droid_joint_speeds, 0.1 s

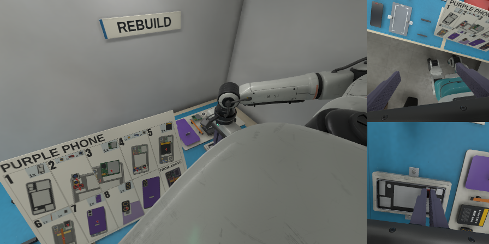R joints 98 104 -121 126 -107 74 -42, 256 -451 41, -1 -2 -100, 92 -40 0, 7. L joints 160 33 -116 91 -34 107 -127, 328 176 509, 0 0 -100, 0 -100 0, 128. Torso joints 388. Base. Head -51 44. Camera 122 -64 561, 45 -56 -69, -78 -63 0

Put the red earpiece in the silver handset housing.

[-0.04, 0.00, -0.05, -0.02, -0.04, -0.08, 0.00, 0.96, 0.00, 0.00, 0.00, 0.00, 0.00, 0.00, 0.00, 0.00, 0.000, 0.000, 0.000, 0.00, 0.00, 0.00]
